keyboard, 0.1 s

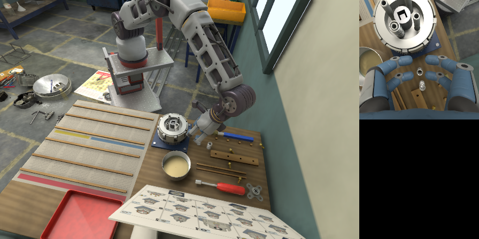R 94 555 398, -34 92 21, 53 0 85, 23, tips 18 -19 131, 18 19 131, -18 20 131, -18 -19 131. Camera 626, 4 77 64, 100 -5 0

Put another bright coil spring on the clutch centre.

> d1 f5
